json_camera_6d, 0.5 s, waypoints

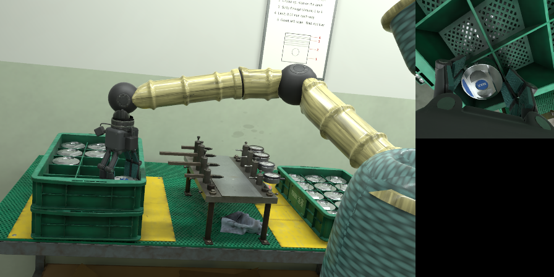R -254 112 1282, -10 97 24, 57 -14 81, 84. Camera 1368, 11 -97 -23
{"arm": {"position": [-0.254, 0.112, 1.282], "rotation": [-0.816, -0.219, 0.535, 0.569, -0.137, 0.811], "gripper": 0.084}}

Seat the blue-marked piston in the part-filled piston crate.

{"arm": {"position": [-0.253, 0.103, 1.280], "rotation": [-0.816, -0.217, 0.536, 0.569, -0.137, 0.811], "gripper": 0.088}}
